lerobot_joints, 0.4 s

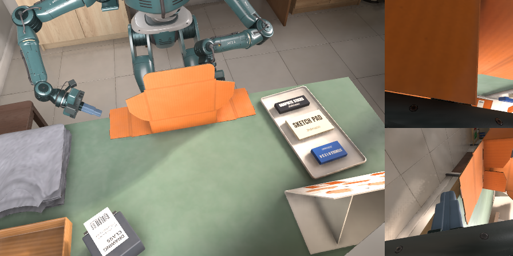R joints 57 76 -85 86 156 -53 -23, 446 -319 745, 26 83 -49, -1 51 86, 0. L joints 48 33 -62 113 21 -86 63, 527 120 774, 67 0 -74, 0 100 0, 2. Torso joints 265. Base. Camera 1289 -56 1617, -62 7 -78, 18 98 -5
{"right_j1.pos": 56.7, "right_j2.pos": 76.1, "right_j3.pos": -85.1, "right_j4.pos": 86.4, "right_j5.pos": 155.7, "right_j6.pos": -52.9, "right_j7.pos": -23.3, "right_grip.pos": 0, "left_j1.pos": 48.1, "left_j2.pos": 33.1, "left_j3.pos": -61.9, "left_j4.pos": 112.5, "left_j5.pos": 20.6, "left_j6.pos": -85.7, "left_j7.pos": 63.3, "left_grip.pos": 2, "t1.pos": 265.0, "forward.pos": 0.0, "left.pos": 0.0, "turn_left.pos": 0.0}

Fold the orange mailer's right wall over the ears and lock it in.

{"right_j1.pos": 48.7, "right_j2.pos": 71.8, "right_j3.pos": -79.8, "right_j4.pos": 86.4, "right_j5.pos": 153.7, "right_j6.pos": -48.3, "right_j7.pos": -23.9, "right_grip.pos": 0, "left_j1.pos": 47.9, "left_j2.pos": 33.0, "left_j3.pos": -62.1, "left_j4.pos": 112.2, "left_j5.pos": 20.4, "left_j6.pos": -85.5, "left_j7.pos": 63.3, "left_grip.pos": 0, "t1.pos": 266.9, "forward.pos": 0.1, "left.pos": 0.0, "turn_left.pos": 0.0}
